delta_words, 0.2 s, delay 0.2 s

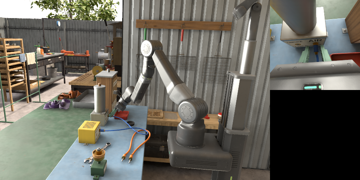R -153 559 1403, -64 77 5, 8 0 100, 32. Base. Camera 618, 1 26 97, 100 -3 0

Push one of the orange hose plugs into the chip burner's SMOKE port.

R right 38 up 49 near 62 ccw 11 B500500500
